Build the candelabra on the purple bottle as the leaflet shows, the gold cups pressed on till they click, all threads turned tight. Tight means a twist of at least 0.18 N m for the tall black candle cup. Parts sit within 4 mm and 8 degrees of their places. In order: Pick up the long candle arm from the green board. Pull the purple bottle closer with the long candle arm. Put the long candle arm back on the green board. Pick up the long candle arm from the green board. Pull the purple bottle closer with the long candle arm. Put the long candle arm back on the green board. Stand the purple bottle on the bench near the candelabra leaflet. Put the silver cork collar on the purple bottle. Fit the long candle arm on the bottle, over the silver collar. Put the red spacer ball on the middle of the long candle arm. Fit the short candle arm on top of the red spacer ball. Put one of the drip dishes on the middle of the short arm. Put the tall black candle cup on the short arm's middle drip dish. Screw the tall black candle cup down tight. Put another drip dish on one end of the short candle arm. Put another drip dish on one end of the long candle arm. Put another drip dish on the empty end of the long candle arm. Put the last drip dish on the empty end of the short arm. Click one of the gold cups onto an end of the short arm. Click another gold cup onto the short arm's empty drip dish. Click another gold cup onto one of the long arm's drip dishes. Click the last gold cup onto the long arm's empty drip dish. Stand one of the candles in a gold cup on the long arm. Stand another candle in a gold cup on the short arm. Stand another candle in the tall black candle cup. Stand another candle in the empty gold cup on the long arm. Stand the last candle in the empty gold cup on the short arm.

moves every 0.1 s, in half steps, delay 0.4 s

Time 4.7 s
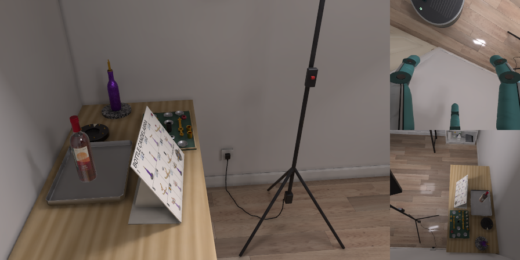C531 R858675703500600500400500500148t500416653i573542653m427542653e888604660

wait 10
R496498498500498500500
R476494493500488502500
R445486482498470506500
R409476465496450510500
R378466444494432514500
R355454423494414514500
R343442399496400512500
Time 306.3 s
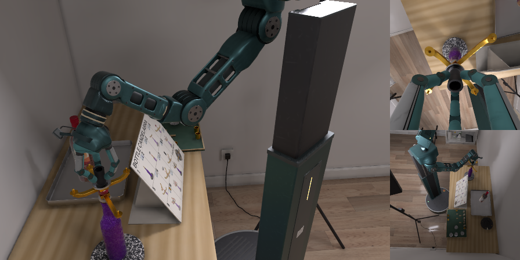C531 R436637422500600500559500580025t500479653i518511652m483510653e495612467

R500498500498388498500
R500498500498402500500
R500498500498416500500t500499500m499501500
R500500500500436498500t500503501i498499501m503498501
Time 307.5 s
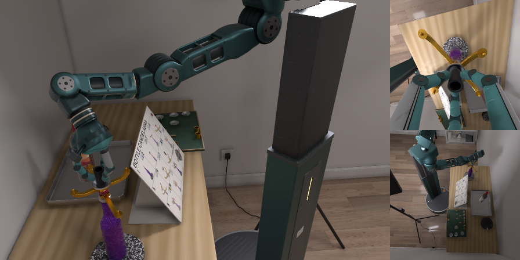C531 R436636422501600500421500561024t500480653i518511653m483510653e479582465

R502500502500614500500
R502500502500614500500t500507497i491495496m510494496
R502500502500614500500t500508496i490494495m510494495
R502500502502614502500
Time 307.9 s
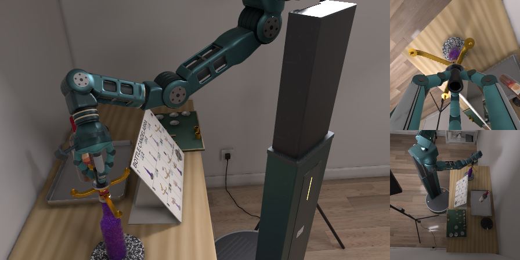C531 R436637422500600501464500593022t500481652i517510652m484510652e484597468

R502498502502586502500t500504499i495497498m505497498
Rt500500501i501500500m499500500
R502500502502480500500t500499500
R502500502502428500500t500499500i501501500m498501500
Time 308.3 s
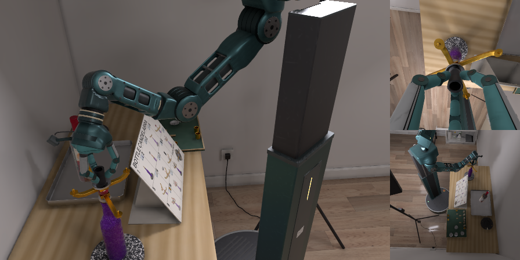C531 R436637421501600500543500590022t500481652i517510652m484509652e491610469

R500500502500396500500t500498499i502501500m498501500
R500500500498384498500
R500500500500382498500
R500498500500384498500i499500500
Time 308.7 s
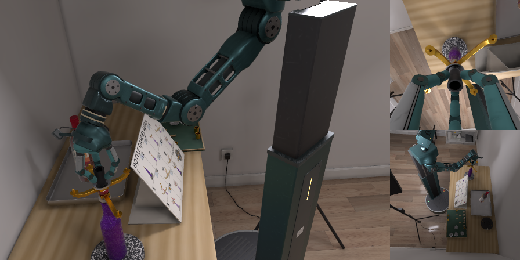C531 R436637422500600501556499583025t500479653i518511652m483510653e494612468

R500498500498394498500m499501500
R500498500498408498500t500499500i499500500
R498500500498418498500t500500501m501500500
R500498500500442500500t500504500m505497500
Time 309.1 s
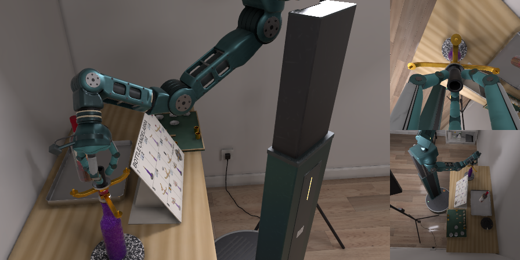C531 R436637422500600501477499597029t500478652i520512652m481511653e487604469

R502498500t500505500
R502502500500498500500t500506500m505497500
Rt500501499i498499499m502499498
R498500500500524500500t500504498i494496498m507496496
